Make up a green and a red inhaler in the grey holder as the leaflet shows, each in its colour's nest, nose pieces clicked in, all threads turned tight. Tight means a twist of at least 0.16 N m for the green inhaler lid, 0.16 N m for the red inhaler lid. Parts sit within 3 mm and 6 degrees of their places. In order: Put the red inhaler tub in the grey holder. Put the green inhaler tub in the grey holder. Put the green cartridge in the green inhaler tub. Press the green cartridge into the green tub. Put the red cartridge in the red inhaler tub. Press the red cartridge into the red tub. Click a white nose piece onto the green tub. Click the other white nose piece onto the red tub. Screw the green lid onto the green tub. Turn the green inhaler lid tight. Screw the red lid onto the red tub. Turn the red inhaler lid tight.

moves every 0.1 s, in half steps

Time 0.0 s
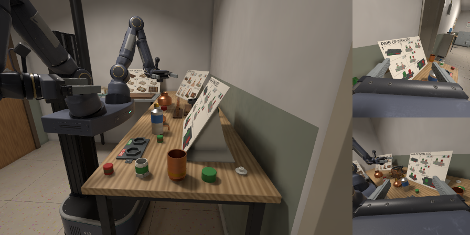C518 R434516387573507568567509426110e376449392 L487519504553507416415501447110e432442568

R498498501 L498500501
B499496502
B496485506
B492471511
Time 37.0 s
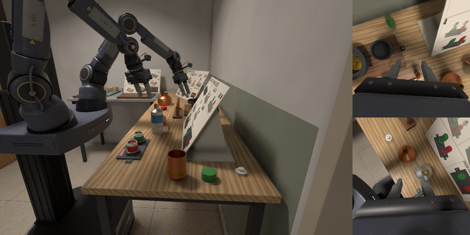C518 R461539458519593533588499452046e404438392 L514547519536591480452500412053e436452497

R508520609504478499500
R507536605504480499500
R507552598506480498500
R506558593505480497500
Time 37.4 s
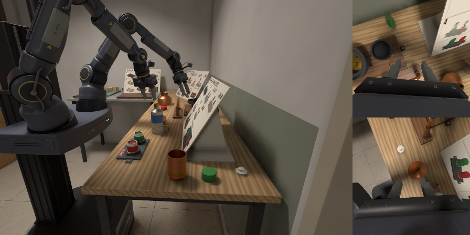C518 R463547481514591538594500466046e417444407 L514547519536591480452500412053e436452497

R507562590505482497500e563552566
R505562591506482498500
R507564590506482498500
R507560588503482498500
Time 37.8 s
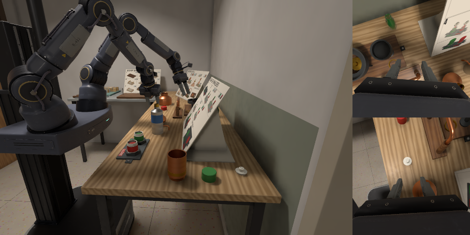C518 R465561501509590542598500479046e429456421 L514547519536591480452500412053e436452497

R505558584503482498500
R506550571503486498500
R503536549504490499500
R502520528503494498500
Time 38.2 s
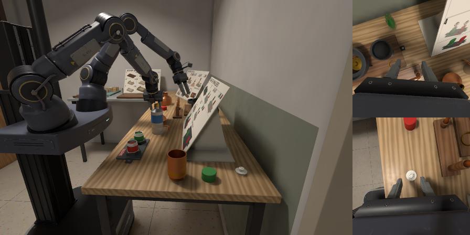C518 R466571515505589544599500488046e435469433 L514547519536591480452500412053e436452497

R502508510
R499500503
hold
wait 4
R499498496
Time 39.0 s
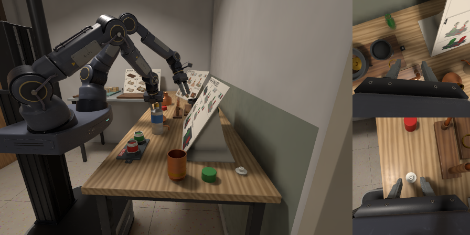C518 R466571516506589545599499489046e435470434 L514547519536591480452499412053e436452497

hold
hold
hold
R498506504
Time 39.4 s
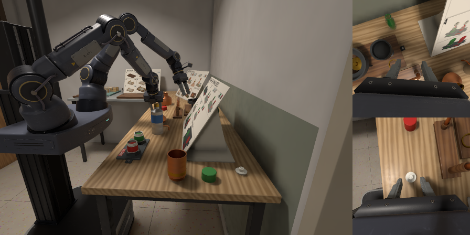C518 R466571515506589545599499489046e435470434 L514547519536591480452500412053e436452497

R497518509501498502500
R497530514
R499536516
R498530511
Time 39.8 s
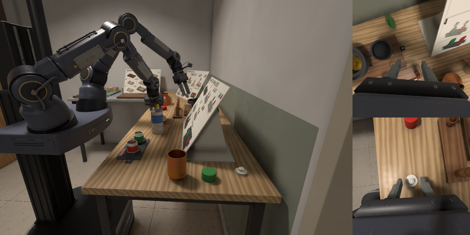C518 R466578519505589545599500490046e437475437 L514547519536591480452500412053e436452497

R497520507500500500460
R499510503500500500460
R498506501500500500460
R499502498500500500460
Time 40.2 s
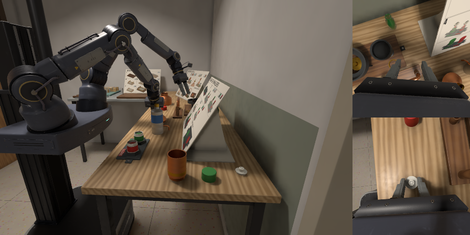C518 R466581520504589545599500490023e438478439 L514547519536591480452500412053e436452497

R499500498500500500470
hold
hold
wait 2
R498486497
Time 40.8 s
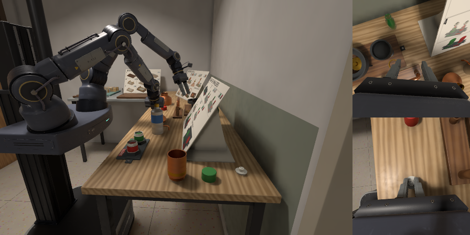C518 R466581519504589545599500490015e438478439 L514547519536591480452499412053e436452497

R495470493
R486450476502502499500e491460470
R476440451500506500500
R466448426500514500500
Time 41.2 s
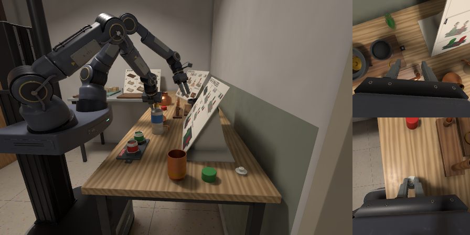C518 R464572514506589545599500488015e435469433 L514547519536591480452499412053e436452497

R456462409500522500500
R452478399500522500500
R451486398498520501500
R456490394498520501500e454448459
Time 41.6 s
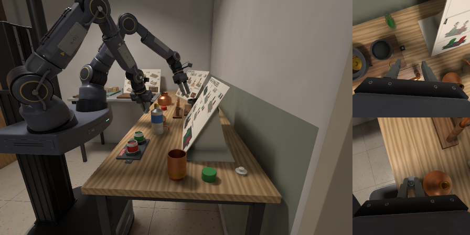C518 R453566491513589544596500471015e425454423 L514547519536591480452499412053e436452497

R460490394500520500500e458454454
R471492391500518500500
R479492386500518500500
R491492385500520500500
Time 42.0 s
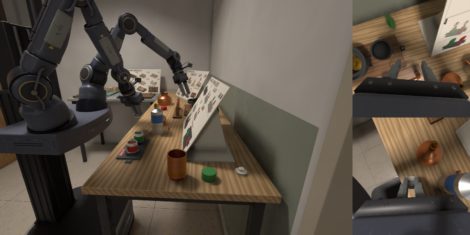C518 R448564468520589542591500458015e418445410 L514547519536591480452499412053e436452497

R502492387498520501500
R513492389498518501500
R521492386500518500500
R524492388500520500500
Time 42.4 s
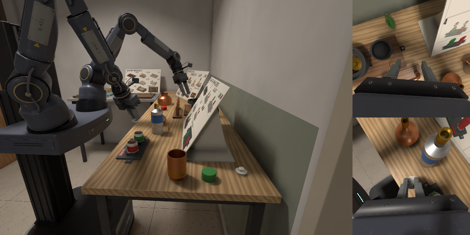C518 R451563444525589539584501445015e415442392 L514547519536591480452500412053e436452497

R526496390498522501500
R523502396497520499500
R519508411499514498500
R512516440500508500500
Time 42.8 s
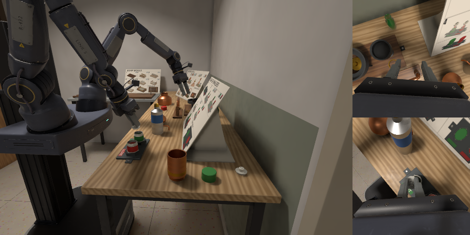C518 R455563425529589535577500436015e411443376 L514547519536591480452500412053e436452497

R506520469500504500500
R503512491
hold
hold
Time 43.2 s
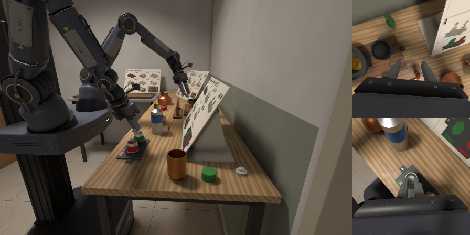C518 R456566421530589535575500434015e413445373 L514547519536591480452500412053e436452497

R497500499
hold
R502498503
R505498507
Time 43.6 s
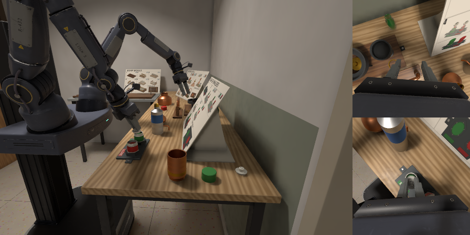C518 R457566421530589535575500434015e413445374 L514547519536591480452500412053e436452497

R506498508
R507498510498500501500
R506500508
R501506504
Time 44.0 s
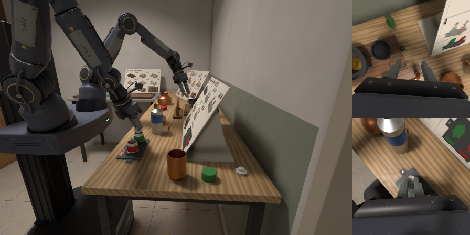C518 R458566423529589534575500434015e414445376 L514547519536591480452500412053e436452497

R497510499
R497510499
R497510499
R500510500
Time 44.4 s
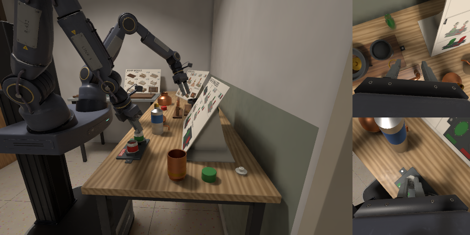C518 R458568423530589534575500434015e417446376 L514547519536591480452500412053e436452497

R500512500
R497516499
R497520499
R497522499
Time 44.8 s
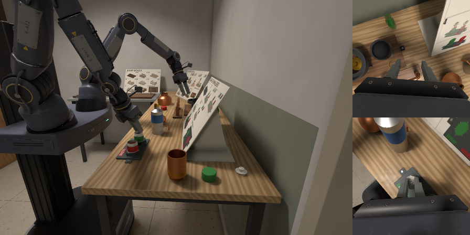C518 R458569423530589535575500434015e418447376 L514547519536591480452500412053e436452497

R497524499
R497500499498500501500
hold
R498500501
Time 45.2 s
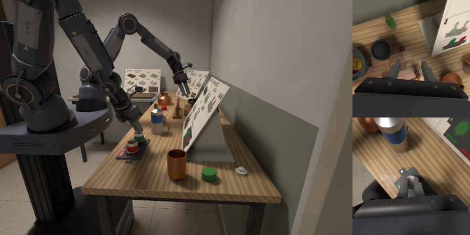C518 R458569423530589534575500434015e418447376 L514547519536591480452500412053e436452497

hold
hold
hold
R497500499500500500515
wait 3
